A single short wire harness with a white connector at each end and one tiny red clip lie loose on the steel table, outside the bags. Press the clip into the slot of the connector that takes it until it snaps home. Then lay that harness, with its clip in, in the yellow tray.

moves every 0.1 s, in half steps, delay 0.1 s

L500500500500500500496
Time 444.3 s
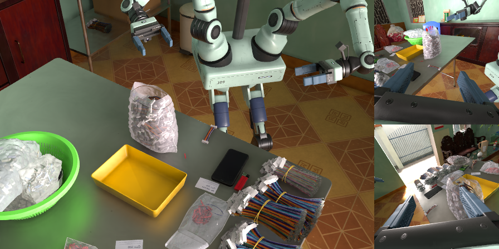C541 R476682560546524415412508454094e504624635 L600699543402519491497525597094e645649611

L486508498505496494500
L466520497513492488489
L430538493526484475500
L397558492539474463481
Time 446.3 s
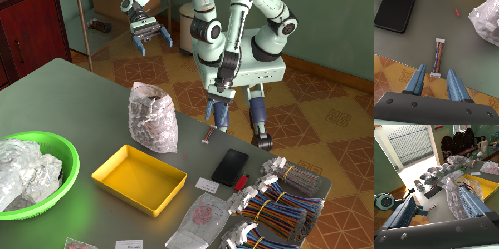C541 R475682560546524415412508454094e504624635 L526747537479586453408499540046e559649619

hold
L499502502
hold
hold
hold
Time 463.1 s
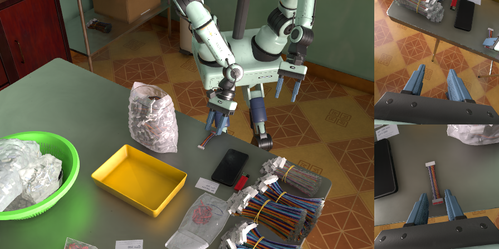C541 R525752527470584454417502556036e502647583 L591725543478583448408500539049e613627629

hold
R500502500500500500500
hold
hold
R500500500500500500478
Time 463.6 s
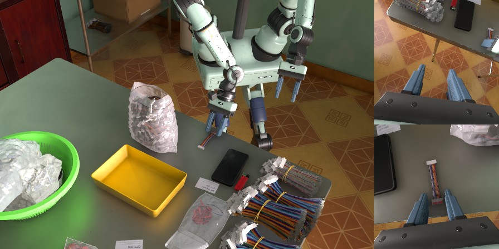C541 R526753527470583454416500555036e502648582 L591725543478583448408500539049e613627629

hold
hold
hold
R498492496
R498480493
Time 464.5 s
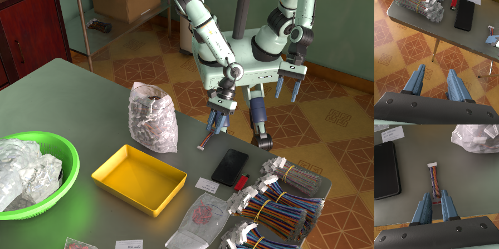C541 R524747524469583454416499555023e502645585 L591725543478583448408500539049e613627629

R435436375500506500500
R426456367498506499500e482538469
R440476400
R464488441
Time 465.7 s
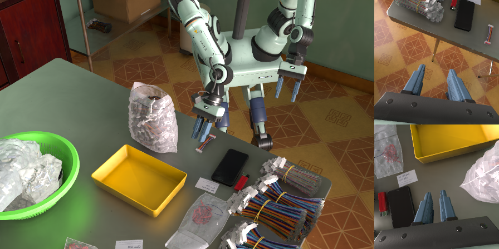C541 R511734499468583455419500558018e498649583 L591725543478583448408500539049e613627629

R549542591500496500507
R556558604
R554568603
R543572583501498498500
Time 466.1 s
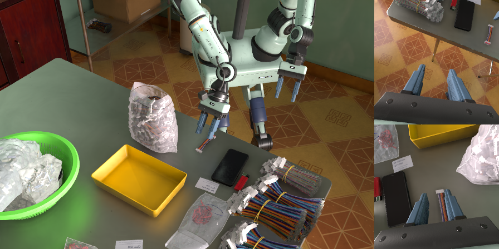C541 R517740511468583454418500557036e500646585 L591725543478583448408500539049e613627629

R531566557
R516550531
R507532514
R503518505
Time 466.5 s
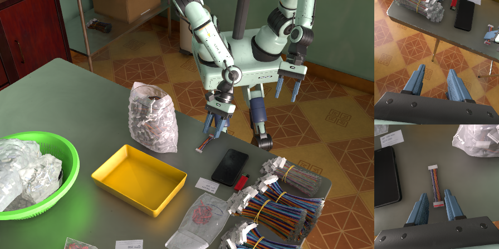C541 R523751522469584454417500556036e502648582 L591725543478583448408500539049e613627629

hold
hold
hold
hold
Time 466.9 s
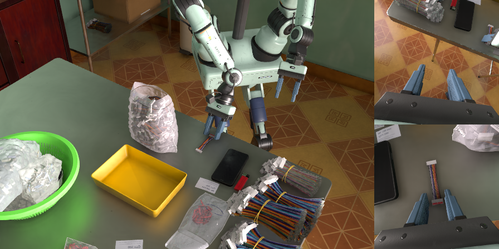C541 R524753523469584455417500556036e502649581 L591725543478583448408500539049e613627629

R500500500500500500478
hold
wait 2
R500494497
R500482494
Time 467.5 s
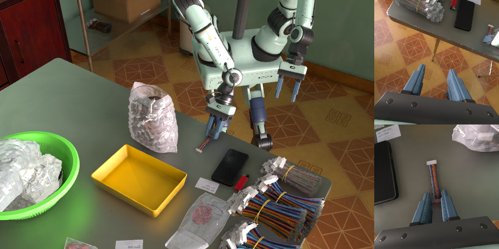C541 R524753523469584455417500556023e502649581 L591725543478583448408500539049e613627629

R492458478
R483428455
R468412426500502500500
R453414400500504500500
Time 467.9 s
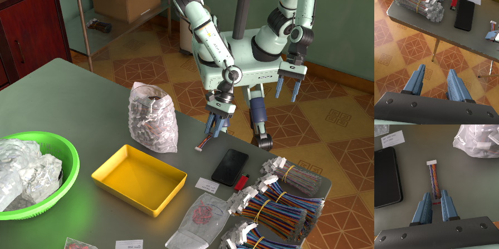C541 R523748520469584455417500556023e501647584 L591725543478583448408500539049e613627629

R439432383499506502500
R426454373499506502500
R421472371499506502500e483554455
R413482370497506500500
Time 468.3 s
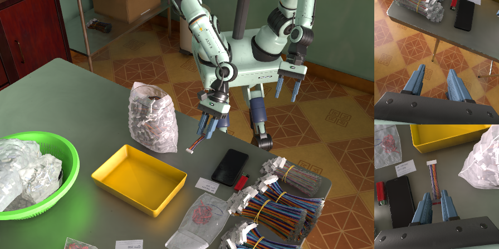C541 R514736503468584456419500558023e500648584 L591725543478583448408500539049e613627629

R409490372497506500500
R405498373497506500500
R407504380499506502500
R412510390499506502500
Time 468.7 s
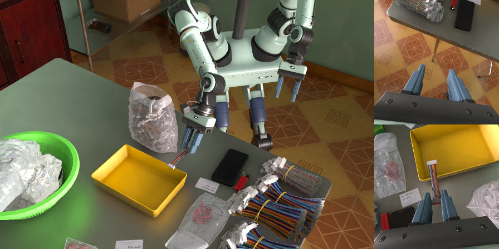C541 R500733482466583456421500561023e498659575 L591725543478583448408500539049e613627629

R420516402
R437522423497504500500
R455526444
R475522468
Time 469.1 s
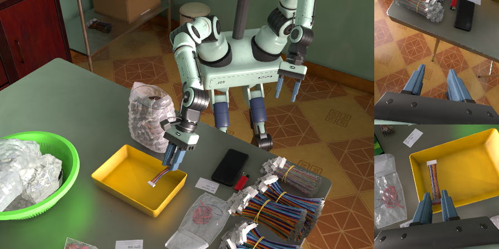C541 R486735465465584458423500564023e500677564 L591725543478583448408500539049e613627629

hold
hold
hold
hold
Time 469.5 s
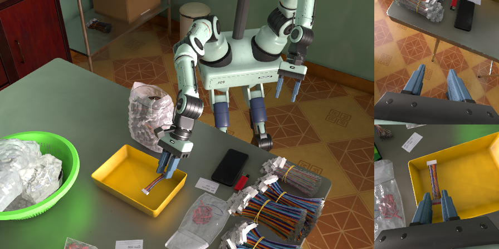C541 R483738461465583457423501564023e503685562 L591725543478583448408500539049e613627629

R502514501
R502530501
R502552501
R500566500
R499564502
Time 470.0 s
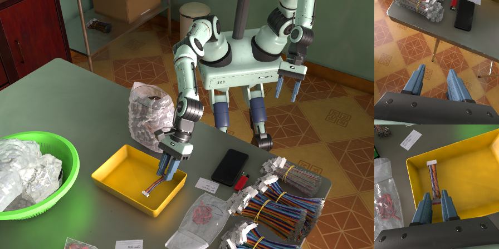C541 R483741461465583457423501564023e502686561 L591725543478583448408500539049e613627629

R499552502
R500534500
R502522501
hold
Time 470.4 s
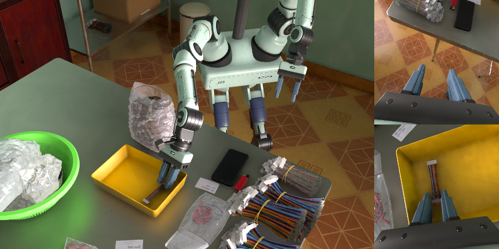C541 R483751462465583457423501564023e502690561 L591725543478583448408500539049e613627629

hold
hold
R500500500502500501513
hold
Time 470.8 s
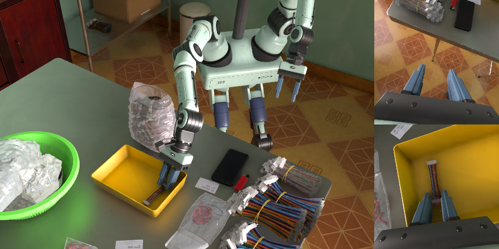C541 R483752462465583457423501564023e502690561 L591725543478583448408500539049e613627629

hold
hold
R500498500
R502482501
R503460503500500500503
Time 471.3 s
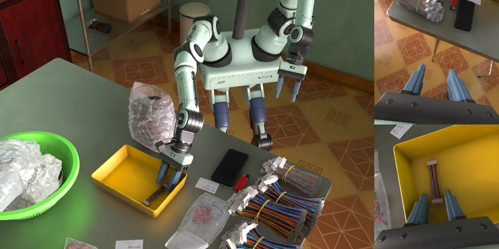C541 R483752462464583457423500564036e502690561 L591725543478583448408500539049e613627629

R513426513
R522398526500500500506
R535382545e478388542
R547380563500500500505e478378554
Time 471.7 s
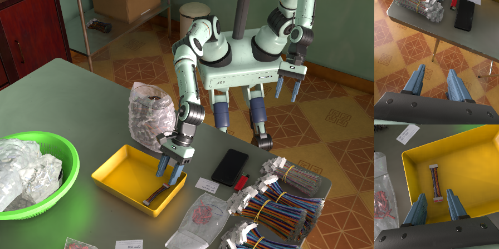C541 R485743463464583457423500564043e501683562 L591725543478583448408500539049e613627629

R556390576
R560402581
R555424572
R542446556
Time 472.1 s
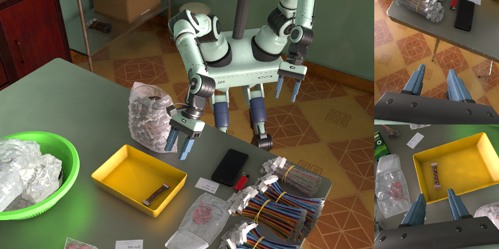C541 R494722476464583457423500564048e498659574 L591725543478583448408500539049e613627629

R524472533
R511488517501502498503
hold
R502498501500500500500
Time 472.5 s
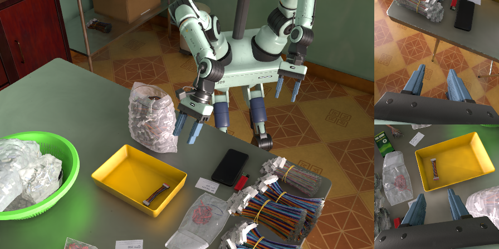C541 R498717481464583457423500564051e499655577 L591725543478583448408500539049e613627629

hold
hold
hold
hold
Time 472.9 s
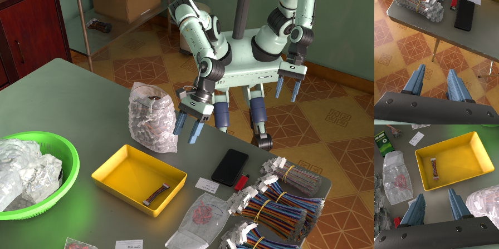C541 R498717481464583457423500564051e499655577 L591725543478583448408500539049e613627629

hold
hold
hold
hold
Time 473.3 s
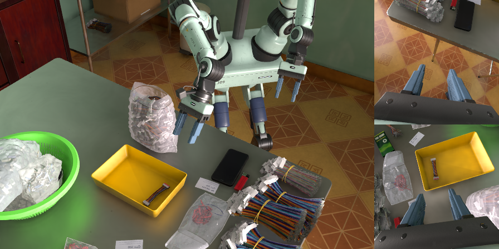C541 R498717481464583457423500564051e499655577 L591725543478583448408500539049e613627629

done
